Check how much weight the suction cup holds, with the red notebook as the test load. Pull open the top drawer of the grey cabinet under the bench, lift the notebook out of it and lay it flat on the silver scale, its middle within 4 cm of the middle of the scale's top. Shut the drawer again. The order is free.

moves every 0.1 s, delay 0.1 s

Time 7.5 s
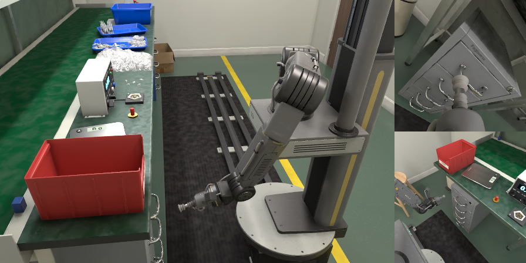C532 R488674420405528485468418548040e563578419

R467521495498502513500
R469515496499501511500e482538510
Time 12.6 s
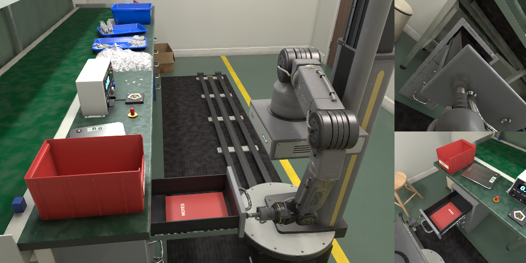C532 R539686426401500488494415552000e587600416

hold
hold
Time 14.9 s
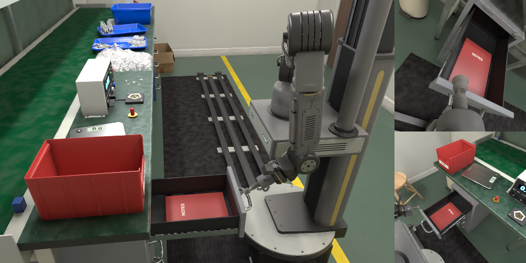C532 R537660425422562491448443564040e566545430

R475496508496504483500
R474501510496504482500
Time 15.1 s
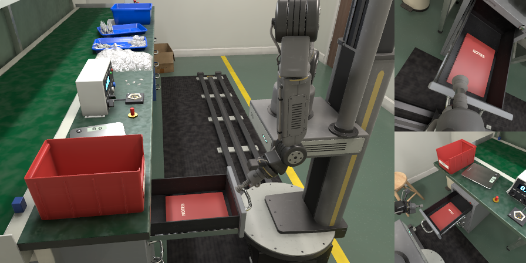C532 R531659427430571492443452567040e560539437

R474507512498505482500
R475514513499505482500
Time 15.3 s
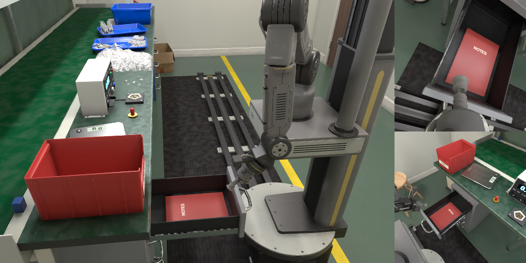C532 R525660429440580492440462570040e554534443

R476520515499506482500
R476525517499506483500
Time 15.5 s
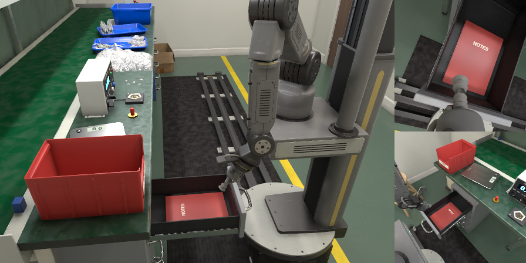C532 R520664432451587494438470573040e548534448

R476528517500506483500
R476528517500506483500
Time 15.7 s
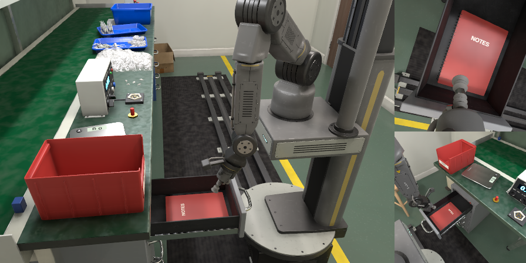C532 R515669436463593496438479576040e541536451

R478527516500506484500
R481527514500505485500
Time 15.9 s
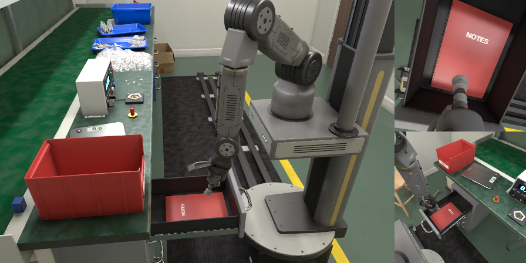C532 R510676440475597497440486579040e535541453

R484527511500504486500
R487526507501503488500
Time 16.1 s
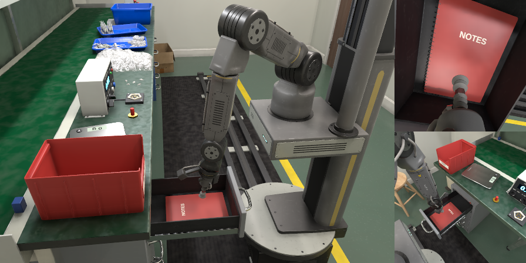C532 R506682443486599498442493581040e531546452

R491524504501502491500
R494519501501500493500
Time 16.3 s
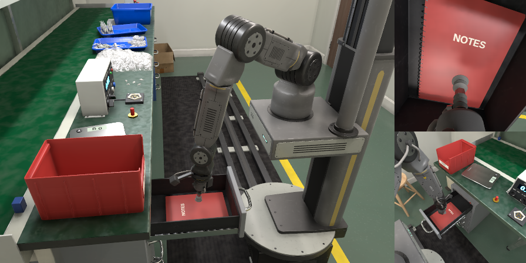C532 R503687444494600499443497582040e530552449

R496515501500500495500
R499508500
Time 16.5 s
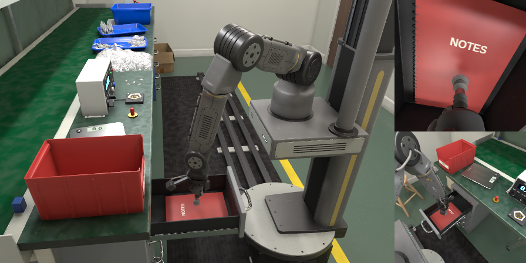C532 R502691444499600500442500582040e529558446

R499502500
hold
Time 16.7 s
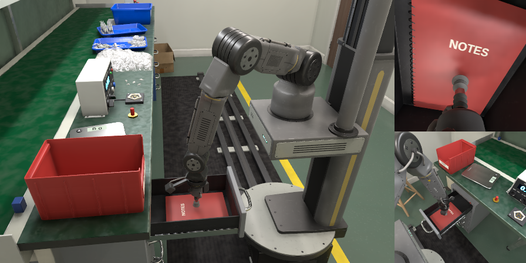C532 R502693444500600499443501582040e528560446

hold
R500500500500500500460
R500503500
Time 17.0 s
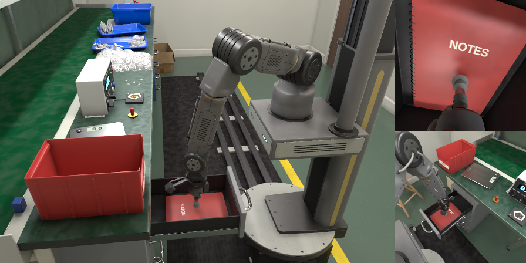C532 R502693444500600499443500582040e527560446

R500505500
R500505500
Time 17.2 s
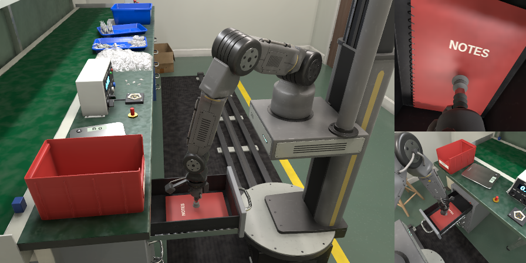C532 R502694444500600500443500582040e527560446

R500505500
R500506499
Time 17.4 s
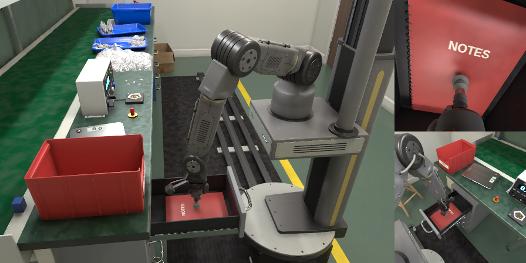C532 R502695444500600500443500582000e527561446

R500506499
R501506500
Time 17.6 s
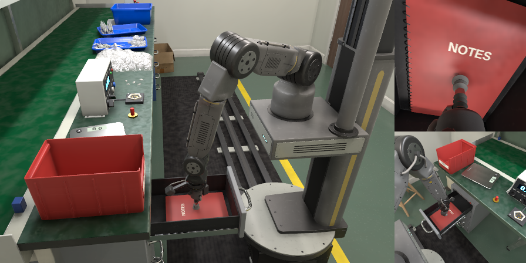C532 R502696444500600499443500582000e526562446

R500500500
R500498500
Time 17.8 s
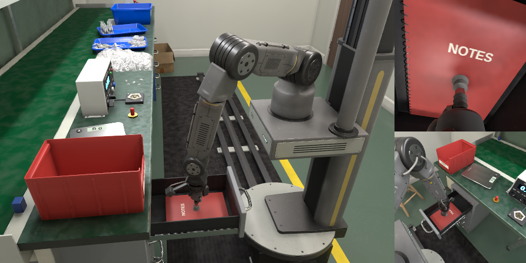C532 R502697444500600499443500582000e526563446

hold
hold
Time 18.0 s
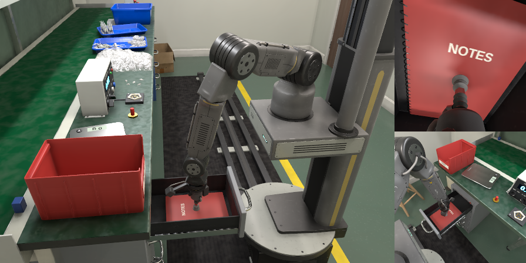C532 R502697444500600500443500582000e526563446

hold
hold
R500492500
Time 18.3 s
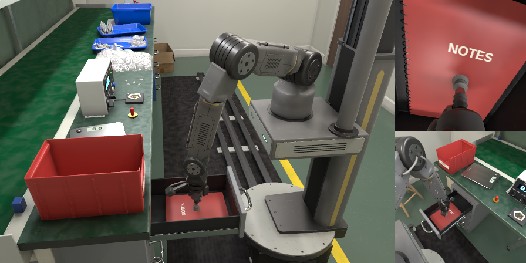C532 R502697444500600499443500582000e526563446

R500483500
R500474500501500500500
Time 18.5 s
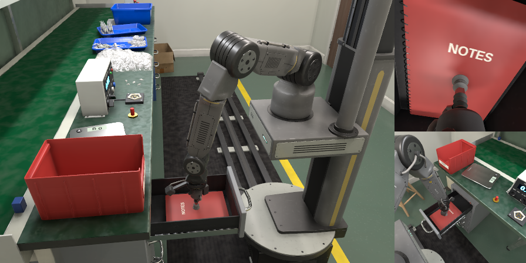C532 R502694444500600499443500582000e526562446

R500466500
R500458500
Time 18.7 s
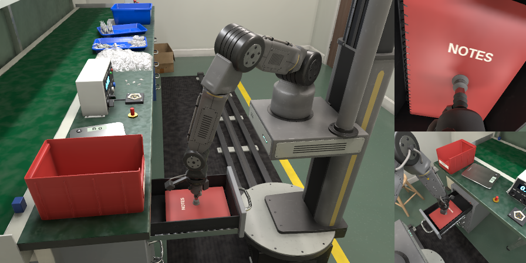C532 R502688444500600500443500582000e529557446

R500452500
R500449500
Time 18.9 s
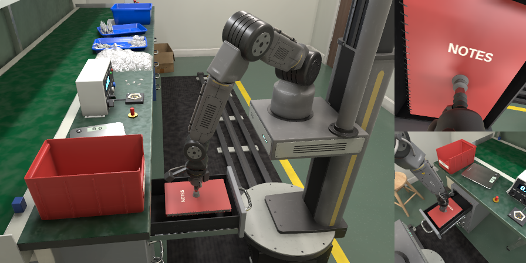C532 R502678444500600500443500582000e534550446

R500447501500499500500e532464504
R501447504500495500500
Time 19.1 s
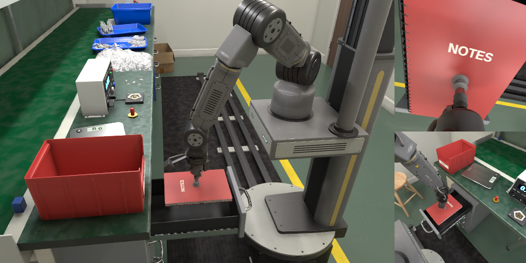C532 R502667444500600500443500582000e540542447

R503447506500492500500
R502448507501493499500
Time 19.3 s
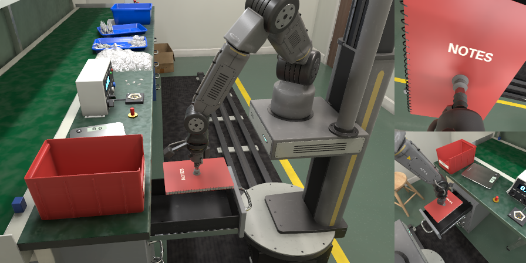C532 R502655445500600500439500579000e547534449

R501448505501494499500
R500447504500494500500
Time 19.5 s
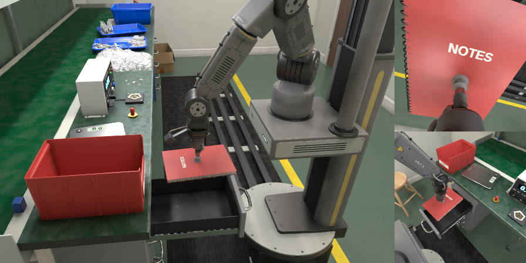C532 R503644446500600500435500576000e553526453

R498446504500494500500e527476523
R493448503500495500500
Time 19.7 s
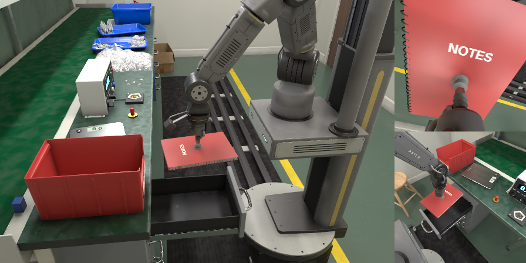C532 R503632447500600500431500573000e559520458

R485452501501496500500
R470464499501497500500
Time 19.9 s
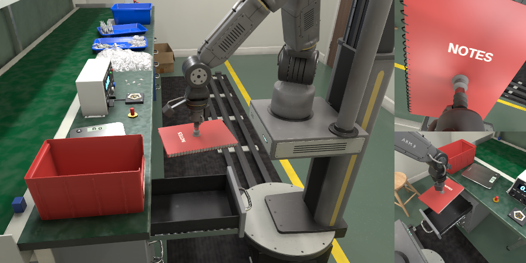C532 R501621448500600500429500570000e564515463

R457478496
R450491494
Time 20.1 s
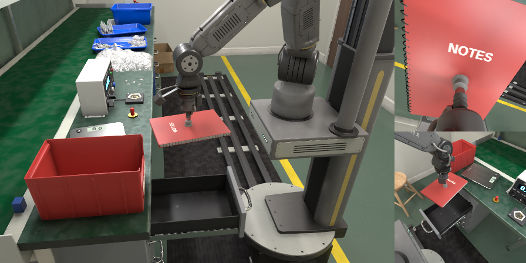C532 R493614448500600501427500569000e564515465

R448498494e467525481
R447501494e465528483
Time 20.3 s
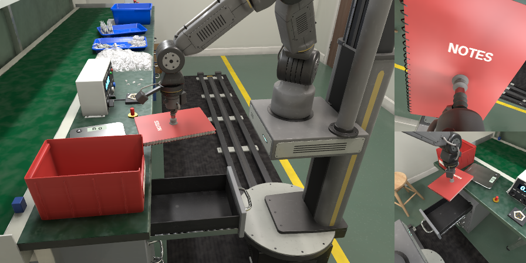C532 R482613446501600501427500569000e558518462

R447501494e463529488
R447501494499500501500e462531492
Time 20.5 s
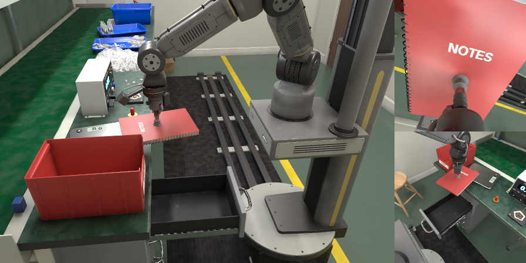C532 R470613445501600501427500569000e550525458

R448502494
R449502494
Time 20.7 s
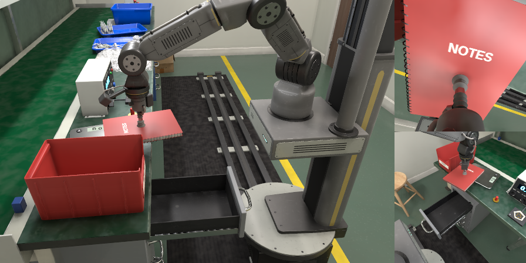C532 R459614443501600501427500569000e541532456

R449501494
R454504494
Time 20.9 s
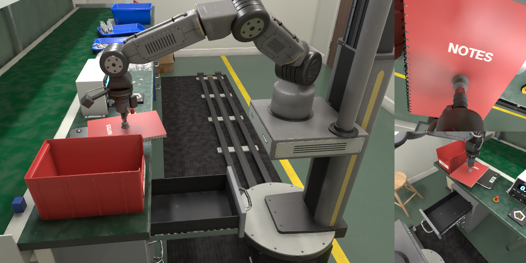C532 R448614442501600501427500569000e533540456

R461508496
R470512496
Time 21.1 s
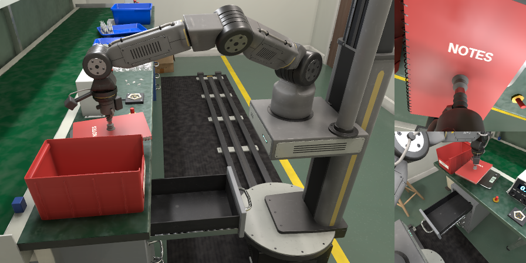C532 R438615441501600501427500569000e524550458

R477515497
R485514498
